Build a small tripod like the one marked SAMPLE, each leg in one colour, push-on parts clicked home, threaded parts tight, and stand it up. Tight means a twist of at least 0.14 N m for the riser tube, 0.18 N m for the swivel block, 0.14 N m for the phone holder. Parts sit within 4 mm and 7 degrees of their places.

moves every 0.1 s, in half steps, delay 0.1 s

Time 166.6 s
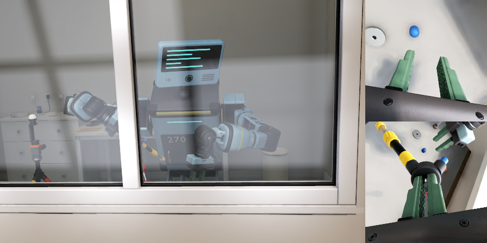C510 R447587646574567492551437441006e368558717 L510638631481598505420487442033e587596661

R464494522504500532500e501494502 L500564504493498474500
R461496521504500532500e503492501 L502544504496500484500
R462494523502500533500e503492501
R463492525502500533500e504492498
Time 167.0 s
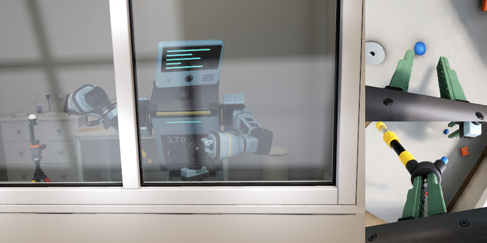C510 R438586651555583494564453439006e368556718 L510650632500600500419500442033e581598660

R466492521503500530500e504494495
R479496512502500520500e503500494
R493500504e503500496
hold
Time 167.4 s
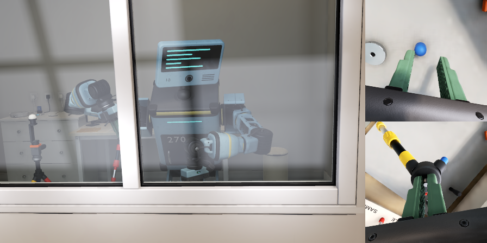C510 R432585655536593495572469438006e369555717 L510650632500600500418500442033e580598660

hold
L507516505
L514534508
L511538508
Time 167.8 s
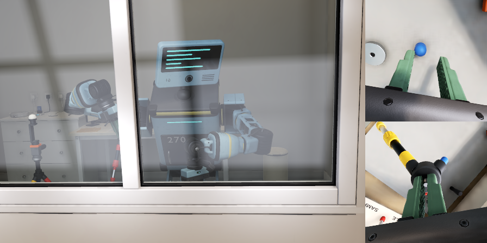C510 R432585655536593495572469438006e369555717 L510651632500600500418500442033e581598660

L504532503
L500518500e501502502
hold
hold
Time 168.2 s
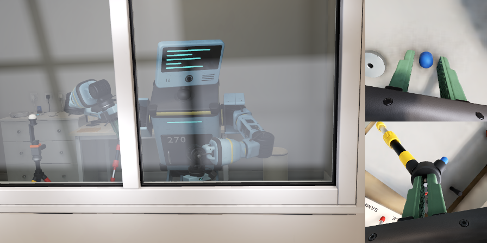C510 R432585655536593495572469438006e369555717 L512658633500600500418500442033e582601661

hold
L500500500500500500467
hold
hold
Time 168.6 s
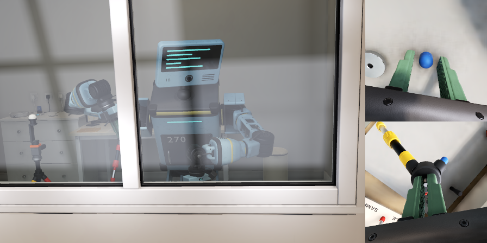C510 R432585655536593496572469438006e369555717 L512658633500600500418500442026e583601661

hold
hold
hold
L507488501
L521468500
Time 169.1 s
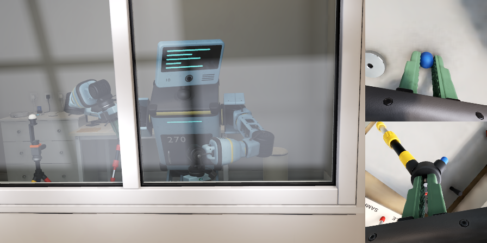C510 R432585655536593496572469438006e369555717 L512657633500600500418500442017e583601661

L543452499
L567450497
L583452498
L586452498e572468522
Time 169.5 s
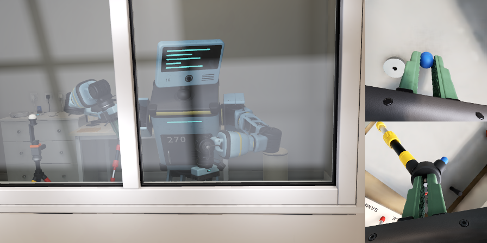C510 R432585655536593495572469438006e369555717 L523648633500600500418500442017e591597662

L586452498
L586456498
L590466498
L594480496
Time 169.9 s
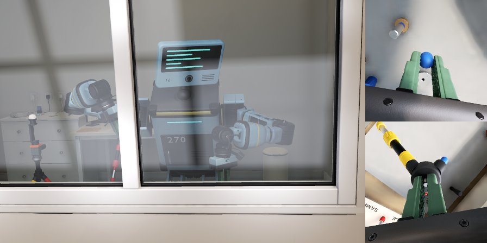C510 R432585655536593495572469438006e369555717 L541638632499600499418499442017e606591668

L574492498
L536500499
hold
hold
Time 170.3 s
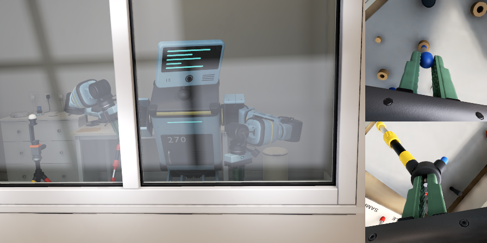C510 R432585655536593495572469438006e369555717 L554636632499600500418499442017e616590675

hold
hold
L493508513
L487518523
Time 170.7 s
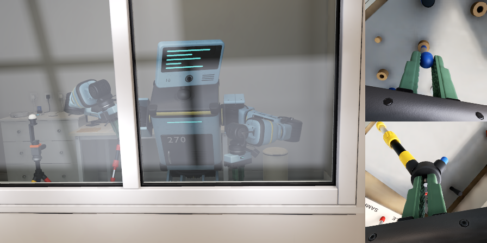C510 R432585655536593495572469438006e369555717 L553636632500600500418500442017e616590675

L490522519
L497518506
L500520500
L500522500
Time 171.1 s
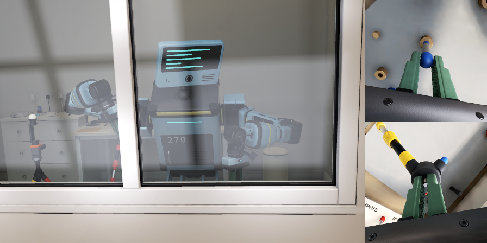C510 R432585655536593495572469438006e369555717 L552640635500600500418500442017e616592675

L500528500e501504502
L500534500
L503528501
L503528501
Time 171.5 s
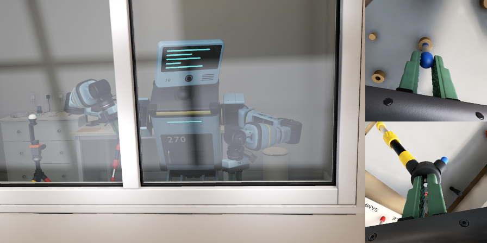C510 R432585656536593495572469438006e369555717 L552643635500600499418499442018e616592675

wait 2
L501526502
L501512502
L501496502
L501474502
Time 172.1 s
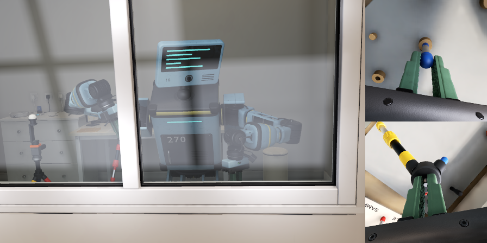C510 R432585656536593495572469438006e369555717 L552643635500600499418499442017e616592675

L498456505
L491462534
L484480566
L481488581
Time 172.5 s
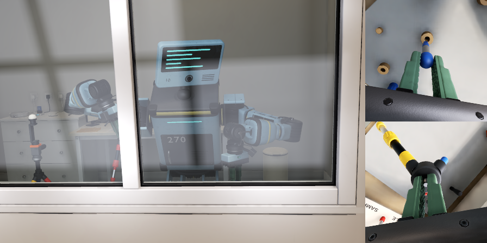C510 R432585655536593495572469438006e369555717 L551636638500600500418500442017e617590675

L480490584e508492507
L480490584
L479490582
L480492584
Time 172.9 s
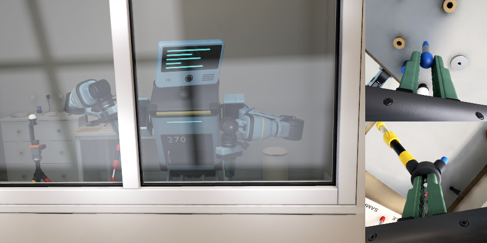C510 R432585655536593495572469438006e369555717 L547633656500600499418500442017e619589677

L482492579
L488494548
L495498516
hold
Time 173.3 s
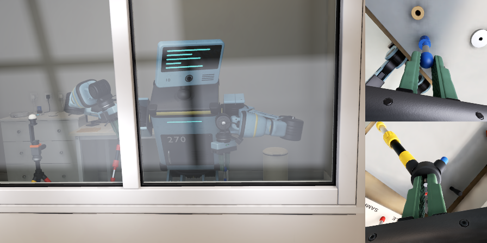C510 R432585656536593495572469438006e369555717 L543632671500600499418500442017e618589676

hold
L500500500
L498502501
L496510505499500503500
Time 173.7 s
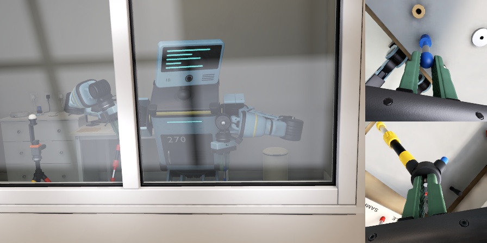C510 R432585655536593495572469438006e369555717 L543632671500600500418500442017e618589676

L494518510
L496518509498500501500
L497516504
L500514500
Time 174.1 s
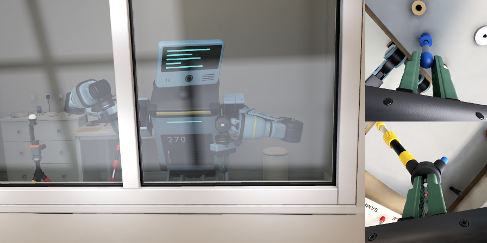C510 R432585655536593495572469438006e369555717 L542635672499600499418499442017e618591676

L500512500
L500508500
hold
hold
